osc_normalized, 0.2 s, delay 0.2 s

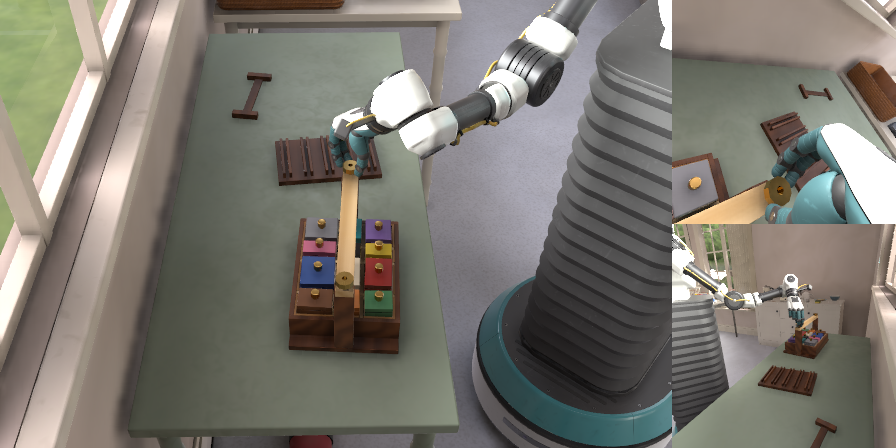R 535 -381 184, 0 0 -100, -20 -98 0, 23, tips 13 27 125, 24 66 125, 6 64 125, -10 42 56, -22 42 51. Base. Camera 1321 266 1030, -54 -47 -70, -66 75 0

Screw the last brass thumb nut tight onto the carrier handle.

[0.000, 0.000, 0.000, 0.004, -0.005, 0.637, 0.41, 0.000, 0.000, 0.000, 0.000, -0.006, -0.003, 0.000, 0.000, 0.000, 0.000, 0.000, 0.000, 0.000, 0.000, 0.000, 0.000, 0.000, 0.000]
